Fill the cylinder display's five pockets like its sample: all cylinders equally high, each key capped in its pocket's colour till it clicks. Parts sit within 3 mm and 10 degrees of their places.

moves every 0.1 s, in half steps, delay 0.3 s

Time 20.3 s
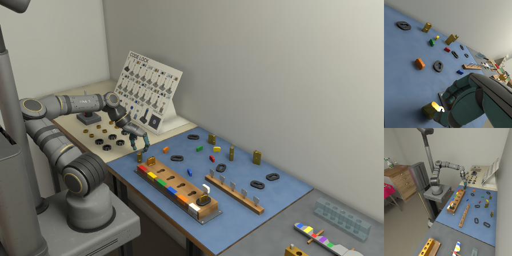C527 R453687567500600500596500472025t512520605i518558605m504559605e379624511

R502522500
R504514499
hold
R502502500
hold
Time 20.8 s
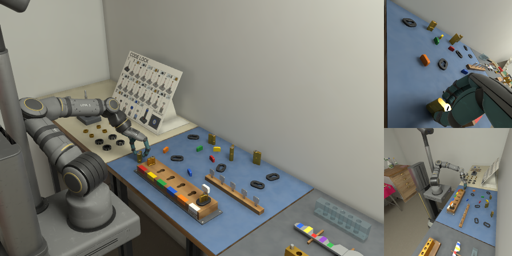C527 R453693567500600500597500476025t512520605i518558605m504559605e379625512

hold
Rt500507500i500495500m500495500
hold
Rt500507500i500495500m500495500
Rt500506500i500494500m500495500
Rt500506500i500495500m500495500
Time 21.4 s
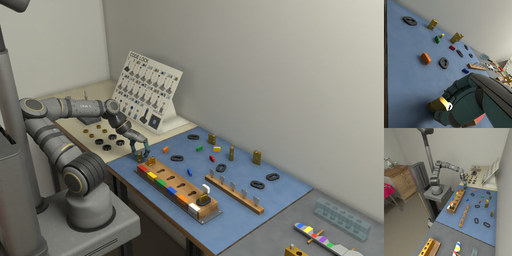C527 R453694567500600500597500476020t512523605i518556605m504556605e379625512

Rt500501500i500494500m499497500
Ri500494500m500500499
Rt500506498i500498499m500498499
Rt501511497i500498498m500497499
Rt501515496i500496498m500495499
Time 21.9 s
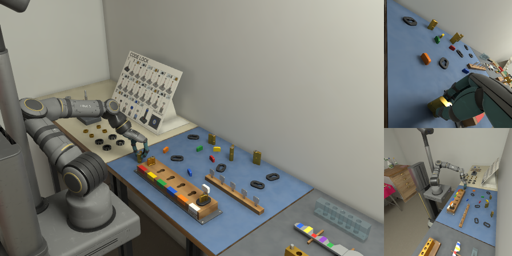C527 R453694567500600500597500476011t513527606i518549606m503552606e379625512

Rt501515496i500494498m500494498e508488498
Rt501513496i499493498e524466496
Re538446495
Re548440494
Re552442495
